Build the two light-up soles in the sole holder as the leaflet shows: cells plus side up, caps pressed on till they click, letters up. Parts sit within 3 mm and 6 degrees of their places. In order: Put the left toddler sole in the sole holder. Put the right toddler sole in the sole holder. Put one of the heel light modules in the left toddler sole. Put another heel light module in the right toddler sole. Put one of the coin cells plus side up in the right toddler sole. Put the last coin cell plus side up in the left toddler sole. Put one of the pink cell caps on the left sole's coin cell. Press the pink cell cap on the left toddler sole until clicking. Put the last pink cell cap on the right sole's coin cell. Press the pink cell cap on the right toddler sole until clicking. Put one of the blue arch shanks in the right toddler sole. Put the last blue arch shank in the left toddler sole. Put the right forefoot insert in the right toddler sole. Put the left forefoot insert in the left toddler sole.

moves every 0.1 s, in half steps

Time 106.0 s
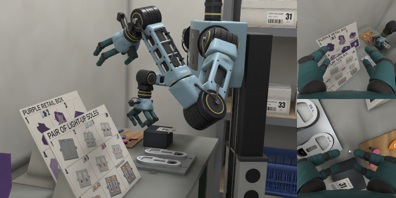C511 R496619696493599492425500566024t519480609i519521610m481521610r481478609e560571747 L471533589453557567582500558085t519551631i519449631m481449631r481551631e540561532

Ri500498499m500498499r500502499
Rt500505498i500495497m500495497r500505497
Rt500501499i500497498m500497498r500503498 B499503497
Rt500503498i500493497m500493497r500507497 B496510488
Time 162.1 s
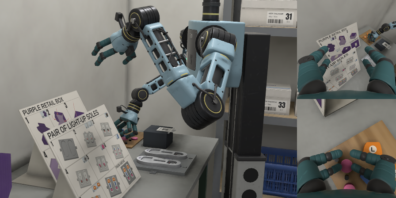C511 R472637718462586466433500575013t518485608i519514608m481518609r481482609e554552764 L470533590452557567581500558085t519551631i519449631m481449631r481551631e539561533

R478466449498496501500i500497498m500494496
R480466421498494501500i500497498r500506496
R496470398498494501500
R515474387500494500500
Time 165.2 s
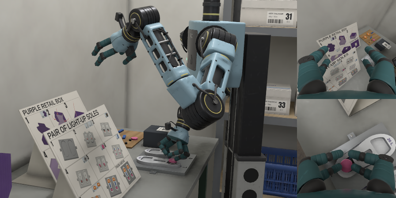C511 R523635639462586465433500574008t518487607i519511606m481518609r481482609e585576722 L470533589452557567581500558085t519551631i519449631m481449631r481551631e538561533

hold
hold
R503502505
R503504507
R503508505
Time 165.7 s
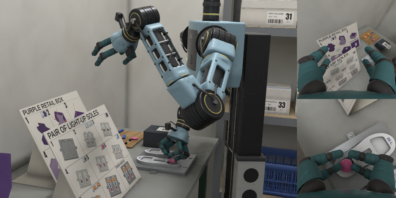C511 R523636640462586465433500574008t518487607i519511606m481518609r481482609e584576723 L470533589452557567581500558085t519551631i519449631m481449631r481551631e538561533

R502510504
R501512502
R501510502
R501508502
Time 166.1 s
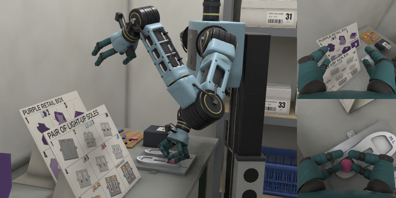C511 R523638640462586465433500574008t518487607i519511606m481518609r481482609e584576723 L470533589452557567581500558085t519551631i519449631m481449631r481551631e538561533

hold
hold
hold
Ri500501501m500495497r500505497
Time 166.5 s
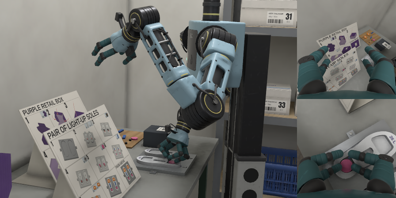C511 R523638640462586465433500574008t518487607i519511606m481518609r481482609e584576722 L470533589452557567581500558085t519551631i519449631m481449631r481551631e538561533

R501500502501500502500t500497501i500505502m500498498r500502498
Rt500493502i500509503m500502500r500498500
Rt500493502i500509503m500503500r500497500
Rt500495501m500504500
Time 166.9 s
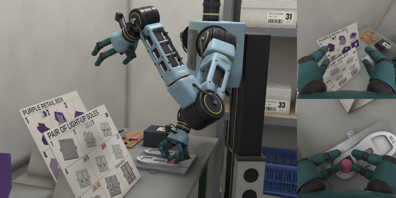C511 R523638640461586466433500574022t518481609i519518609m481519609r481481609e584576722 L470533589452557567581500558085t519551631i519449631m481449631r481551631e538561533

Rm500502501r500497501
Rt500499500m500501500r500497501
Ri500501500r500497501
Rr500497501
Rr500497501
hold
Rr500497502
hold
R504494503r500497502
R504490503
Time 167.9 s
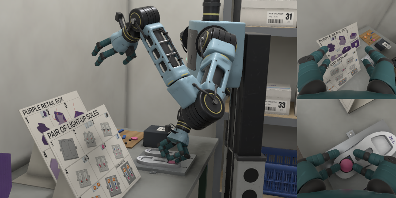C511 R523638640461586466433500574026t518479609i519521609m481521609r481478609e584576722 L470533589452557567581500558085t519551631i519449631m481449631r481551631e538561533

R504490503
Rr500501500
Rr500502499
R501498502
Rt500505500i500495500m500495500r500506499
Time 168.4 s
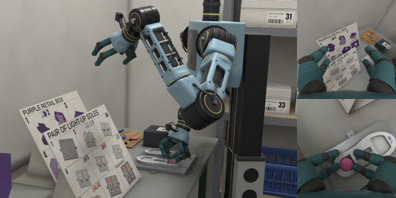C511 R523636640461586466433500574026t518479609i519521609m481521609r481478610e585575723 L470533589452557567581500558085t519551631i519449631m481449631r481551631e538561533

hold
Rt500505500i500495500r500505500
Rt500504500i500496500m500496500r500505500
Rt500502499i500497499m500498499r500503499
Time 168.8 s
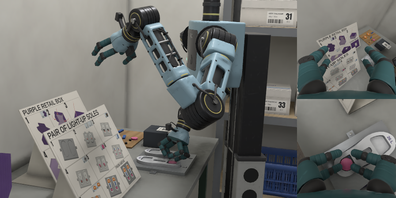C511 R523636640461586466433500574015t519485609i519516609m481516609r481483609e585575723 L470533589452557567581500558085t519551631i519449631m481449631r481551631e538561533

Rt500501500i500498500m500498500r500503500
R501502502t500502499i500497499m500498499r500502499
R501506502t500500501i500499500m500499500r500501500
R501510502
